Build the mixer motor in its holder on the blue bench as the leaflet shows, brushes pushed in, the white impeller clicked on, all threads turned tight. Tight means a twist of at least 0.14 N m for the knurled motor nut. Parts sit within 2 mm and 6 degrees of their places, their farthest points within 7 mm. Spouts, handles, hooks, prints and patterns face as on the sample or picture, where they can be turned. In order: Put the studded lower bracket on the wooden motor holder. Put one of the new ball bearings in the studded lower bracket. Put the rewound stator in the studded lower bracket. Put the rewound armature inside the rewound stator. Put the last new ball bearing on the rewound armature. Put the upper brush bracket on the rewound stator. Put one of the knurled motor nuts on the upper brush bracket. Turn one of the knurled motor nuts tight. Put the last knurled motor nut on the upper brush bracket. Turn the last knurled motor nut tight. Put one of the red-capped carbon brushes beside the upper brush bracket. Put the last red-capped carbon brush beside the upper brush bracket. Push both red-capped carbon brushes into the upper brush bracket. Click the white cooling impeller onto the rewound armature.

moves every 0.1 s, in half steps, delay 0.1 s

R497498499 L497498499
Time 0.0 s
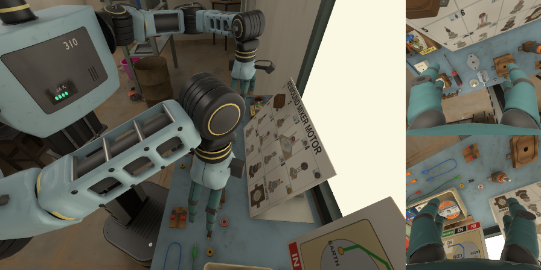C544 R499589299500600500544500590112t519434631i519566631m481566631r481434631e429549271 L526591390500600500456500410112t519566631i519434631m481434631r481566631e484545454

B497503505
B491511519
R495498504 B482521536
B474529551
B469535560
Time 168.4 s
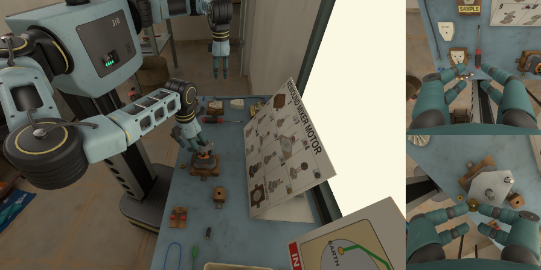C544 R479620358500600500578500437012t519486609i519514609m481515609r481485609e432553299 L511590433500600500490500400025t519521631i519479631m481479631r481521631e487540506

R488514508500582500500t500499501
R486512513500624500500
R487512519501646502500t499498503
R491512522499652503500t499498503
R496510524499656503500e510526517
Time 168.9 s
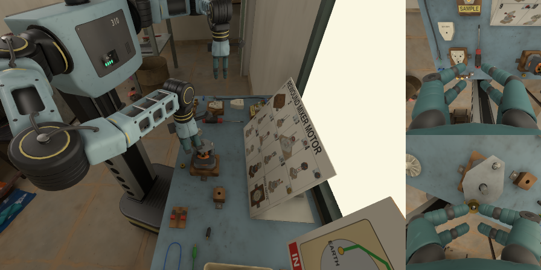C544 R478621361501600501529500404012t519487607i519515608m481515609r481485609e432556299 L510590434500600500490500400025t519521631i519479631m481479631r481521631e487540506

R500508524499656503500t500498503
R505504524500656500500i500499501
R510500522500654500500
R513500518500646500500t500501500
R510490513500608500500i500498500
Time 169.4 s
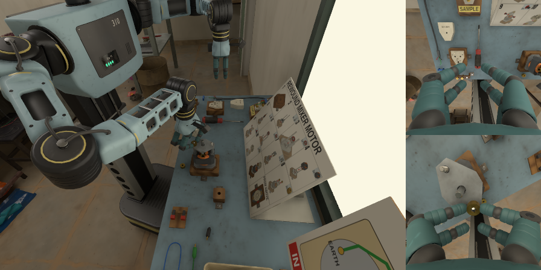C544 R479622365500600500432500427016t518484611i519516610m481515609r481485609e433561303 L510590433500600500490500400025t519521631i519479631m481479631r481521631e487540506

R505482506500556500500i500497500
R495482498500480500500t500502499
R486486493500418500500i500496498
R482494486500376500500
R482498482500358500500t500500499i500499498
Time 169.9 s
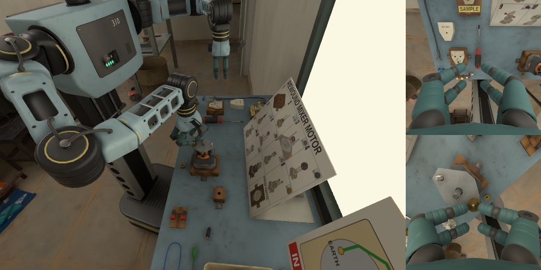C544 R479619365500600500425500434012t518486610i519514610m481515609r481485609e434562304 L511590434500600500490500400025t519521631i519479631m481479631r481521631e487540506

R487500477500350500500i500501499
R492500475500348500500
R499498474500348500500i500501500
R501498475500346500500
R507498477500346500500
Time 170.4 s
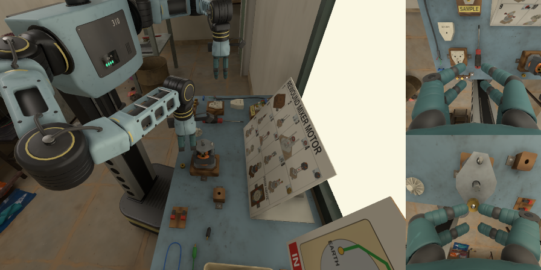C544 R478619361500600500517500402013t518485609i519514609m481515609r481485609e432557300 L511590433500600500490500400025t519521631i519479631m481479631r481521631e487540506

R510502480500354500500
R509510487500394500500
R504518494500446500500
R496516502500520500500
R488512508500582500500
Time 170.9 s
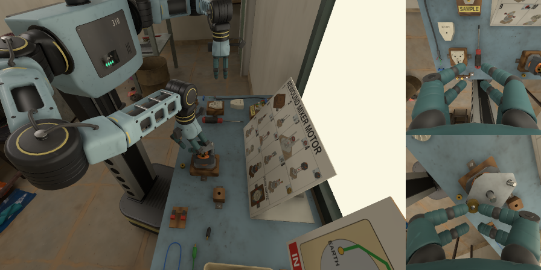C544 R479621358500600500580500439012t518486609i519514608m481515609r481485609e432554299 L510590433500600500490500400025t519521631i519479631m481479631r481521631e487540506

R485510516500624500500
R487508519500644500500i500500501
R491506522500652500500
R494502525500656500500i500499501
R500502524500656500500e509526520
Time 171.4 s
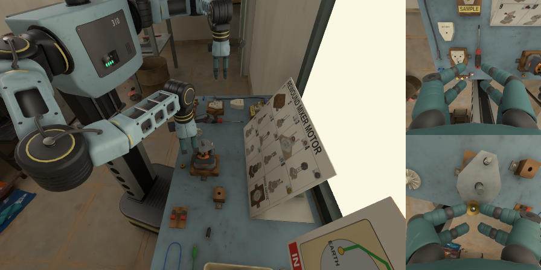C544 R478622361500600500509500400015t518484609i519516609m481515609r481485609e432558300 L511591433500600500490500400025t519521631i519479631m481479631r481521631e487540506

R505500524500656500500t500502500e512524521
R510502522500656500500i500498500
R515500517500646500500
R510500511500608500500i500497499
R507500506
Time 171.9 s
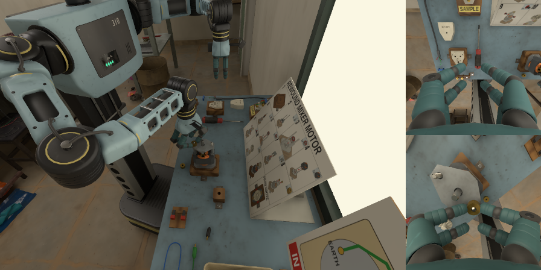C544 R480622366500600500415500447015t518485610i519516610m481515609r481485609e434564304 L511590433500600500490500400025t519521631i519479631m481479631r481521631e487540506

R501502502500528500500t500502499i500496498
hold
Ri500496498
R498500501i500496498
hold
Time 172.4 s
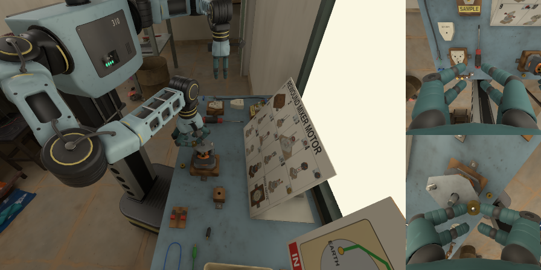C544 R480622366500600500409500458014t518485610i519516610m481515609r481485609e434564305 L511590433500600500490500400025t519521631i519479631m481479631r481521631e487540506

R498498501i500495498
R498490501
R496482500500492500500t501502499i500495497
R491482495500452500500
R485486492500408500500
R482494486500374500500i500496497
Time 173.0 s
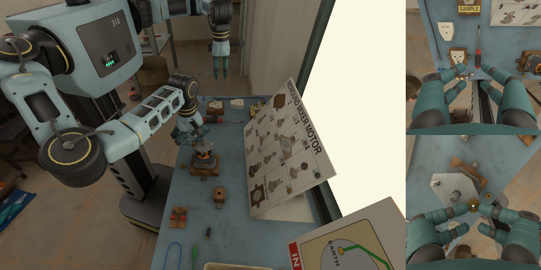C544 R480620366500600500415500447011t519486609i519513609m481515609r481485609e434563305 L511590433500600500490500400025t519521631i519479631m481479631r481521631e487540506

R484496481500356500500t499499500i500499499
R489500477500350500500i500501500
R492498475500348500500i500503501
R497500475500348500500i500503501
R501498475500348500500i500502501
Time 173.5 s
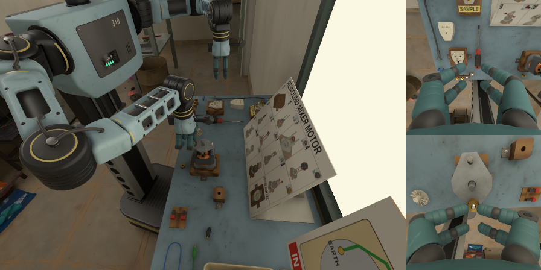C544 R477619361500600500507500400012t518486609i519514608m481515609r481485609e432557300 L511590433500600500490500400025t519521631i519479631m481479631r481521631e487540506

R507498477500346500500i500501501
R510502480501354502500
R511510486500392500500
R504518494500446500500
R495516503500520500500
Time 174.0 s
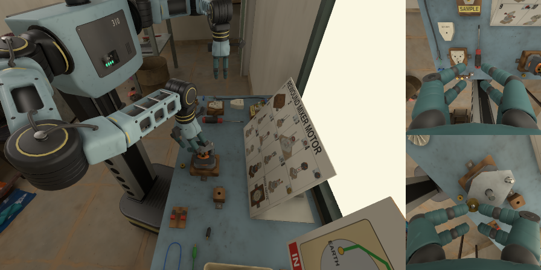C544 R479620358500600500578500437012t518486608i519515609m481515609r481485609e432554299 L511590433500600500490500400025t519521631i519479631m481479631r481521631e487540506

R488514508500582500500
R486512513500624500500t500499502
R487510519498644501500t500498503i500500501
R491510522499654503500
R496510524499656503500t501498504
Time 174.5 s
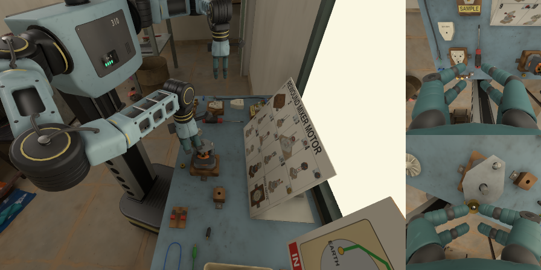C544 R478621360501600500529500404012t518486607i519515608m481515609r481485609e431557299 L510590434500600500490500400025t519521631i519479631m481479631r481521631e487540506

R500506524500656500500
R505502524500656500500i500498501
R510500522500656500500
R515502517500648500500
R512502512500608500500
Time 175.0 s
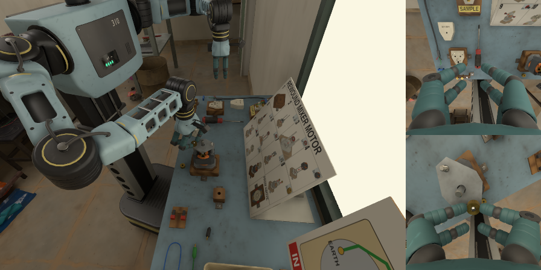C544 R479622365500600500431500427016t519484611i519516610m481515609r481485609e433563303 L510590433500600500490500400025t519521631i519479631m481479631r481521631e487540506

R507502506500564500500t500501500i500497499
hold
Rt499502499i500496498
R498502501
hold
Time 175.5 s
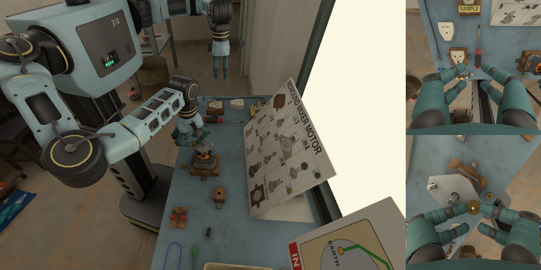C544 R480622366500600500410500457015t519485610i519516610m481515609r481485609e433566305 L510590433500600500490500400025t519521631i519479631m481479631r481521631e487540506

Ri500496497
Rt500502498
R496492502
R496482500500492500500
R492482497500452500500
R485486492500408500500i500495497
R482494486500374500500
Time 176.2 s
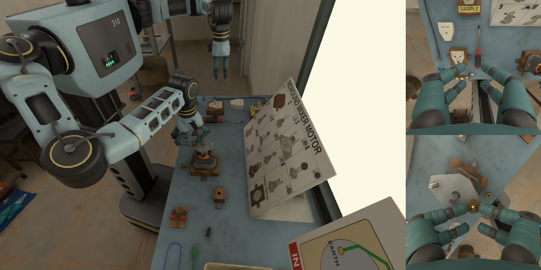C544 R480620366500600500412500452013t518486609i519514609m481515609r481485609e433565305 L511590433500600500490500400025t519521631i519479631m481479631r481521631e487540506

R484496481500358500500t500499500i500499500
R489498477500350500500t500499501i500501501
R492500475500348500500
R497500475500346500500i500503501
R501500475500346500500i500502501
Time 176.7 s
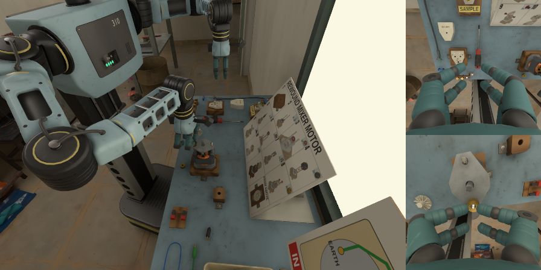C544 R478619362500600500486500401011t518486609i519513608m481515609r481485609e432559301 L511590433500600500490500400025t519521631i519479631m481479631r481521631e487540506

R509498476500346500500
R511500481500354500500e506470495
R509508487500394500500
R504516494500446500500
R495516503500520500500
